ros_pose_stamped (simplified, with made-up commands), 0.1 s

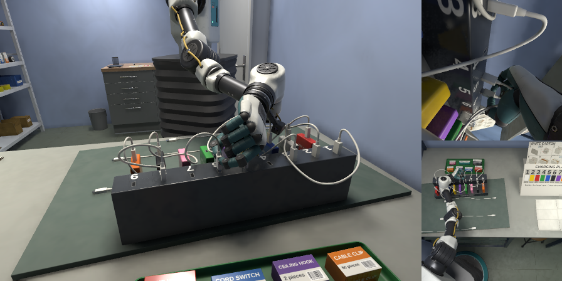R 371 -756 146, -65 -59 -48, 68 -73 -1, 3, tips 16 34 107, 18 59 108, 6 46 62, -10 43 56, -22 42 51. Base. Camera 521 -1114 347, -37 84 -39, 92 39 -2
pose: {position: {x: 0.3708, y: -0.7556, z: 0.1462}, orientation: {x: 0.799, y: 0.315, z: -0.479, w: 0.182}}
gripper: {position: 0.0035}
thumb: {thumb_x: 0.0162, thumb_y: 0.0339, thumb_z: 0.1068}
index: {index_x: 0.0182, index_y: 0.0592, index_z: 0.1085}
middle: {middle_x: 0.0065, middle_y: 0.0455, middle_z: 0.0623}
ring: {ring_x: -0.0100, ring_y: 0.0431, ring_z: 0.0556}
little: {little_x: -0.0224, little_y: 0.0417, little_z: 0.0509}
base: {forward: 0.0000, left: 0.0000, turn_left: 0.000}

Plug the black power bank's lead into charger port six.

pose: {position: {x: 0.3707, y: -0.7539, z: 0.1406}, orientation: {x: 0.800, y: 0.313, z: -0.479, w: 0.183}}
gripper: {position: 0.0000}
thumb: {thumb_x: 0.0203, thumb_y: 0.0584, thumb_z: 0.0899}
index: {index_x: 0.0233, index_y: 0.0358, index_z: 0.0917}
middle: {middle_x: 0.0065, middle_y: 0.0455, middle_z: 0.0624}
ring: {ring_x: -0.0101, ring_y: 0.0430, ring_z: 0.0553}
little: {little_x: -0.0220, little_y: 0.0417, little_z: 0.0511}
base: {forward: -0.0002, left: -0.0001, turn_left: 0.000}
